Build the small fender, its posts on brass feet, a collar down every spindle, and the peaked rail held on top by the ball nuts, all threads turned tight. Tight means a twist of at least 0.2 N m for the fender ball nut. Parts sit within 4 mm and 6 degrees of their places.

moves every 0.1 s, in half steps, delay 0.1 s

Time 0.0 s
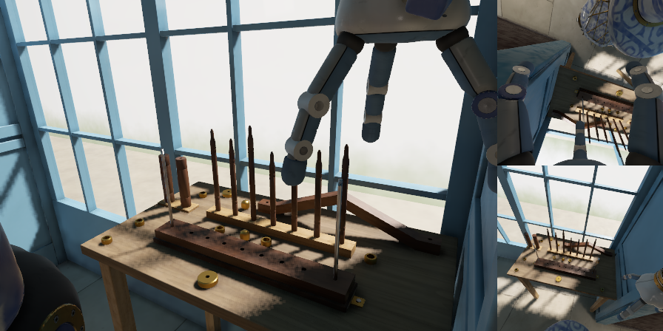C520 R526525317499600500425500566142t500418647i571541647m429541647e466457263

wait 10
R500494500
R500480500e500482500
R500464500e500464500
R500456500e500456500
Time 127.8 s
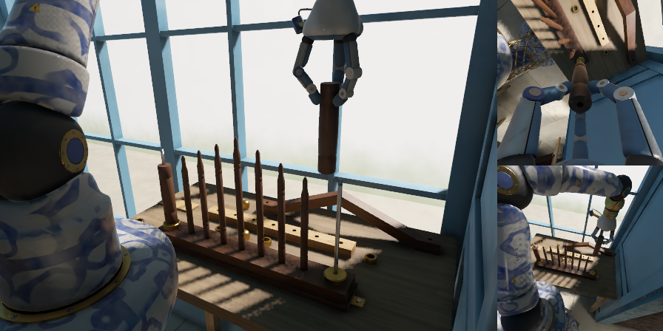C520 R534524389499600501600501497025t500480646i518510646m483510645e455455380

R513498480
R507498488
hold
hold
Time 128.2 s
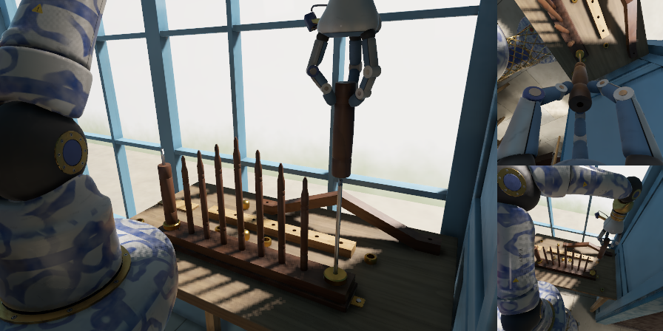C520 R537524385499600501600501497025t500480646i518510646m483510645e456455379

hold
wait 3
R500500500
R500504500
R501508502
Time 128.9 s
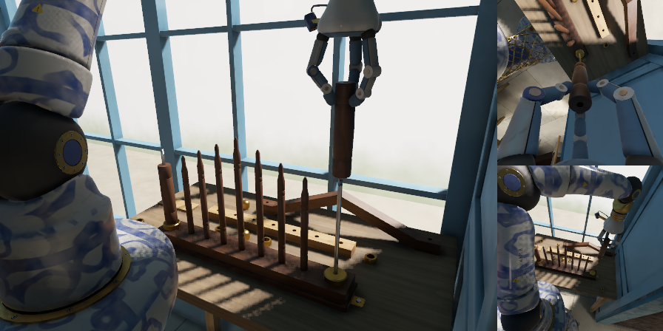C520 R537524385500600501600500497025t500480646i518510646m483510645e456455379

R501510502
R500510500
R500510500
R498510501
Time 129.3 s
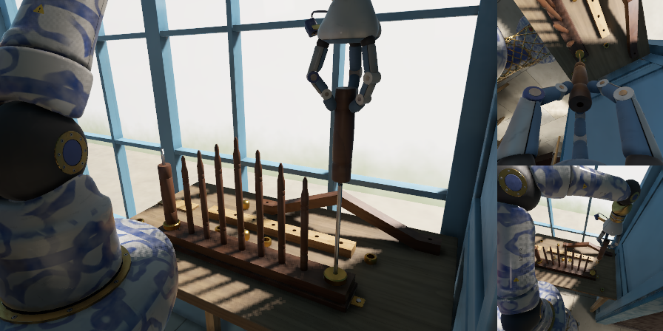C520 R537527385500600501600500497025t500480646i518510646m483510645e456455380

R500510500
R500510500
R500506500
hold
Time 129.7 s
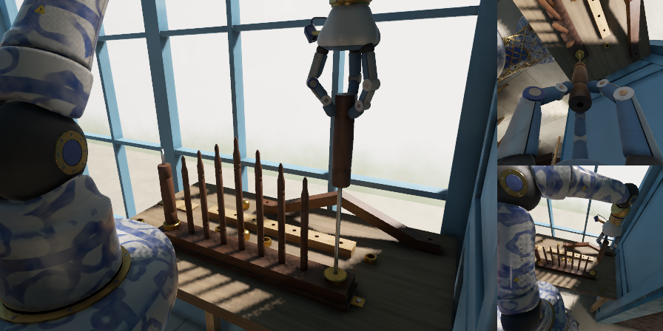C520 R537529385500600501600501497025t500480646i518510646m483510645e457456380

Ri476483484m523485486
hold
R500502500
R500516500
R500534500
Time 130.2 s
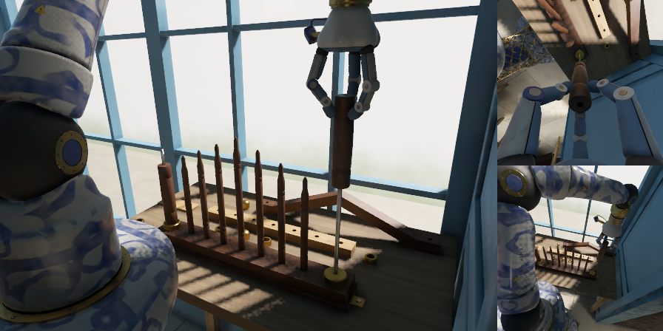C520 R537530385500600501600500497025t500480646i518510646m483510646e457456380

R500554500
R499572498e511516524
R500584500
R500590500
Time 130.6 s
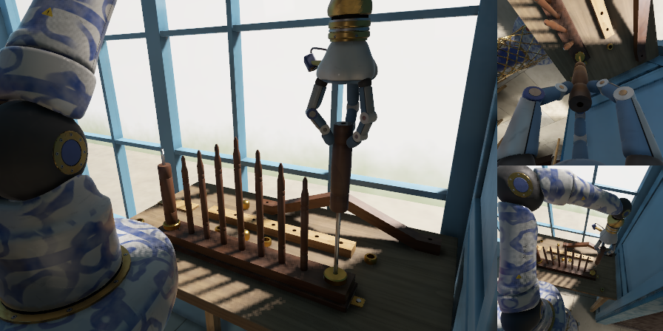C520 R537545385499600501600501497025t500480646i518510646m483510646e459459385

R500592500
R500592500
R500584500e526530526
R499572498e522530524
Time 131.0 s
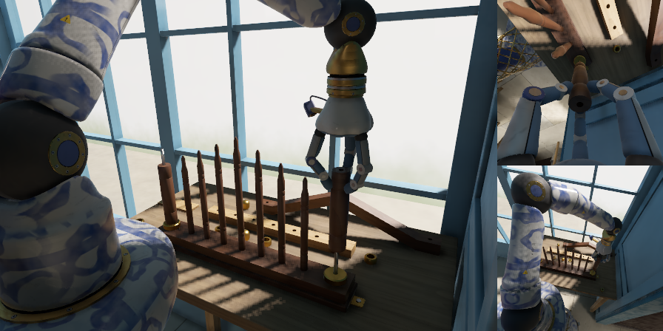C520 R537565385499600501600501497025t500480646i518510646m483510646e465465390

R499556498
R500538500
R500518500
hold
